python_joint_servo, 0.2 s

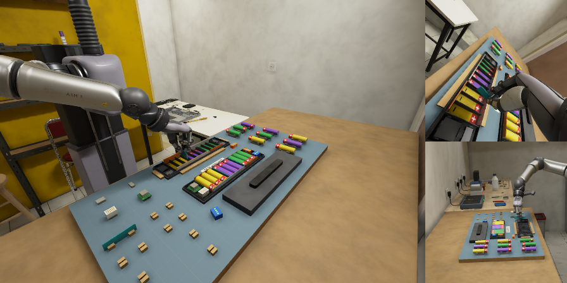R joints 114 49 55 108 -62 -31 -26, 487 -52 74, 3 7 -100, 41 91 7, 0, tips 13 34 104, 20 44 105, 6 44 105, -8 35 47. Torso joints 749. Base. Camera 848 -435 350, -49 75 -44, 85 53 -4
arm.servo_j([1.984, 0.863, 0.967, 1.879, -1.081, -0.547, -0.456])
arm.gripper.move(0.000)
arm.move_thumb(0.013, 0.034, 0.104)
arm.move_index(0.020, 0.044, 0.105)
arm.move_middle(0.006, 0.044, 0.105)
arm.move_ring(-0.008, 0.035, 0.047)
torso.move(0.749)
base.move(0.000, 0.000, 0.000)

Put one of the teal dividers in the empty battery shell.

arm.servo_j([1.863, 0.818, 1.086, 1.825, -0.953, -0.635, -0.728])
arm.move_thumb(0.014, 0.046, 0.099)
arm.move_index(0.018, 0.037, 0.102)
arm.move_middle(0.005, 0.038, 0.102)
